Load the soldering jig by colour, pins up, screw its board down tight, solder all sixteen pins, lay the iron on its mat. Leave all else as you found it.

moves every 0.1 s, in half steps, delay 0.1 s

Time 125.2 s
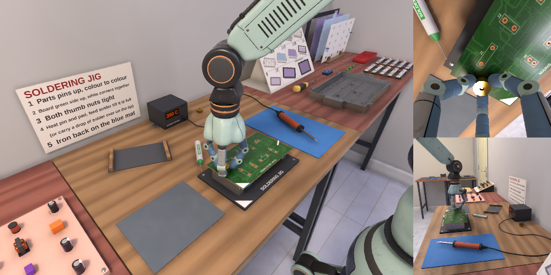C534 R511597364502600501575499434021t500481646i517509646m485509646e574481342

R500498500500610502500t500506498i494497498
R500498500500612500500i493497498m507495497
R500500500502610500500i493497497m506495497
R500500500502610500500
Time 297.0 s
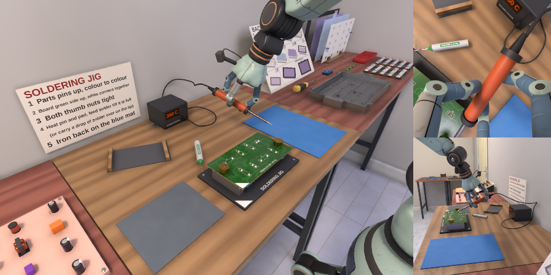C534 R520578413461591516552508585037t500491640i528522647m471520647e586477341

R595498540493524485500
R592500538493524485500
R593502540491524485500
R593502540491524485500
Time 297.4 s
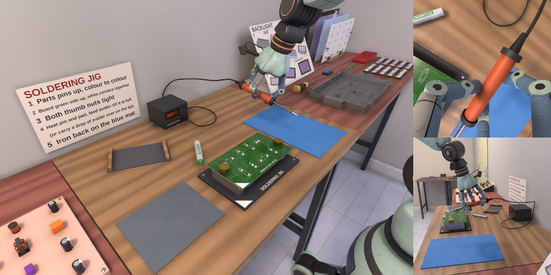C534 R541576421473595517567506574037t500491640i528522647m471520647e588477340

R591510540491526485500
R586522537489528486500
R573546532487528486500
R555572525488528488500
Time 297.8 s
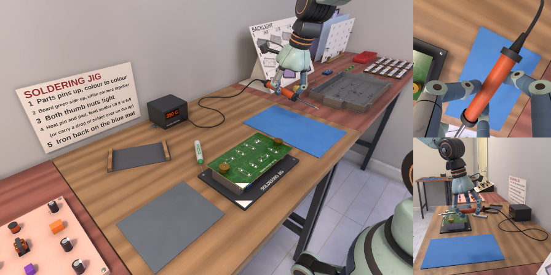C534 R560579430486598514581504559037t500491640i528522647m471520647e587478346

R538586518488526488500
R529590513490522490500
R520576509492518491500
R513560506495514495500
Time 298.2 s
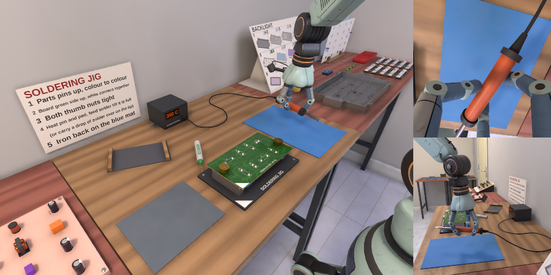C534 R570596434496600506591501542037t500491640i528522647m471520647e584483360

R507542503
R502530500500502498500
R500520500
R500512500
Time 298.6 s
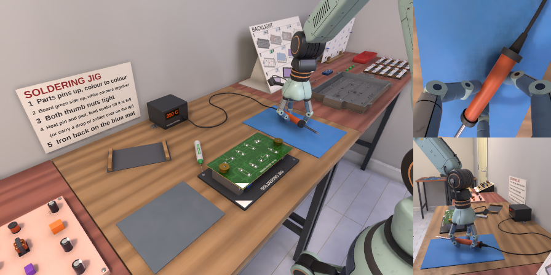C534 R572606435499600504593500536037t500491640i528522647m471520647e583487368

R500506500
hold
hold
Rt500505497i499496500m500497500
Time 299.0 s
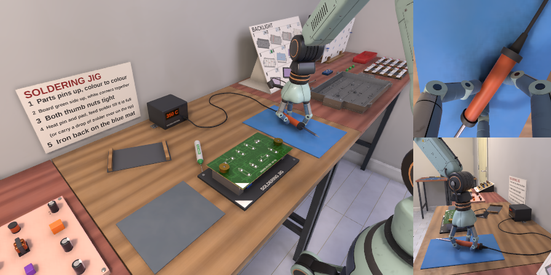C534 R572608435499600504593499536037t500491640i528522647m471519647e583488368

Rt500499500i499500500m501500500
Rt500498500i502501500m498501500
Rt500496500i504502500m496502500
Rt500481503i510503499m490505500
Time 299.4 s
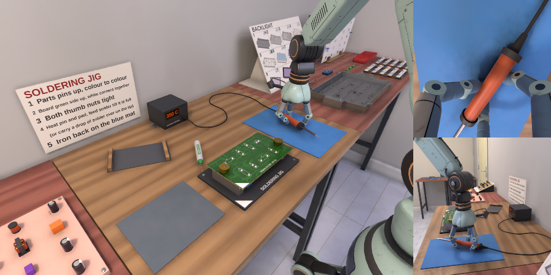C534 R572608435499600503593499536039t500489640i528523647m471520647e583488368

R500498500t500467505i517505499m480509499
R500488500t500471505i512502499m478510499
R500474500i504499500m485506499
R500460500t500494501i498497500m500499500
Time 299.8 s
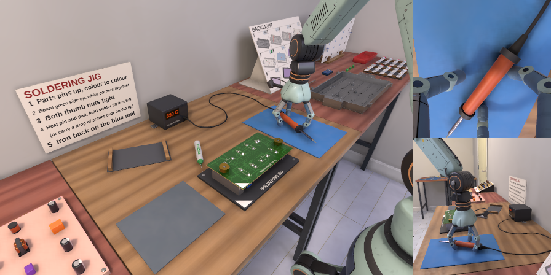C534 R572607435499600504593499536079t500460645i542527647m455527646e583487368

R500450500t500497501m508495501
R500434500m509495501
R500416500
R500416500498500500500
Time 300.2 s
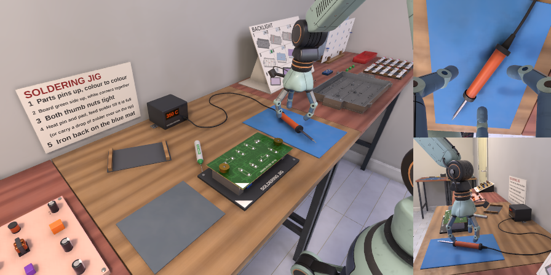C534 R572598435499600504593499537081t500454646i541524647m455526646e584484362

R500424500
R500446500
R500466500
R500486500
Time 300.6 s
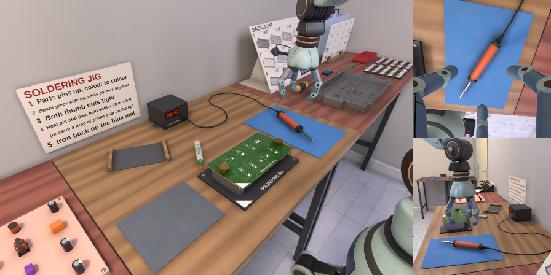C534 R572580434499600503593500537079t500453647i541524647m459524647e586481355

hold
hold
R500500500
hold
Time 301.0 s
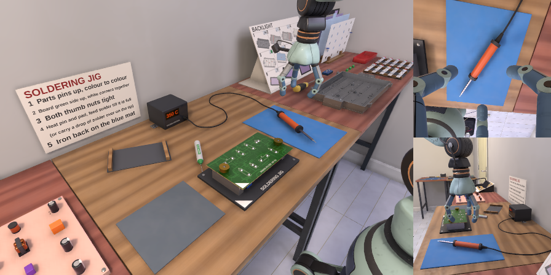C534 R572578434499600503593500536079t500453647i541524647m459524647e586481354

hold
hold
hold
hold
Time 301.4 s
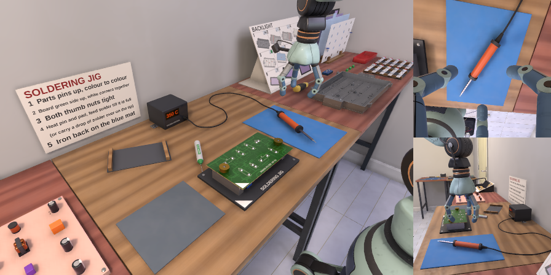C534 R572578434499600503593500536079t500453647i541524647m459524647e586481354

hold
hold
hold
hold
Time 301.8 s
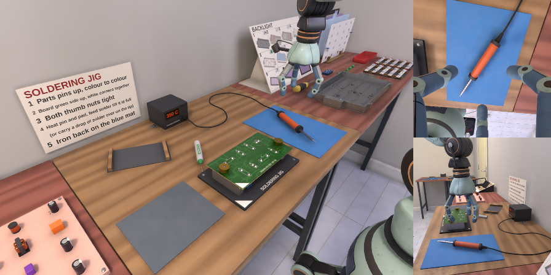C534 R572578434499600503593500536079t500453647i541524647m459524647e586481354

done
